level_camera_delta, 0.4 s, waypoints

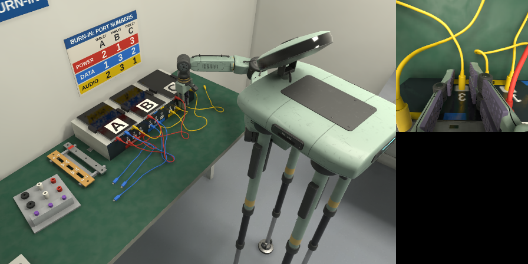R -58 1075 1408, 0 100 0, -60 0 -80, 26. Base. Camera 1125, 1 67 74, 100 -1 0

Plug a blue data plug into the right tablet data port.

R500492499500500500501 B500500500
